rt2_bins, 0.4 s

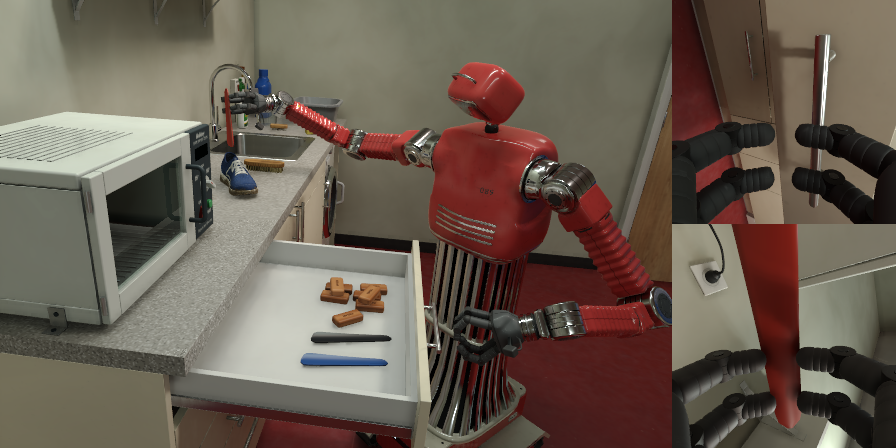R 526 -695 433, 98 15 8, -17 94 30, 20, tips 18 -19 130, 18 16 131, -18 17 130, -18 -14 130. L 413 237 20, 52 -74 -43, 24 -35 90, 13, tips 19 15 131, 18 -14 131, -18 -15 131, -18 14 131. Camera 1223 784 662, -58 -72 -37, -79 61 5

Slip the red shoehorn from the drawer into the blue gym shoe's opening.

0 106 61 132 158 141 85 245 128 128 128 128 128 128 128 128 128 128 128 128 128 128 128 128 128 128 228 128 128 128 128 128 128 128 128 128 128 128 128
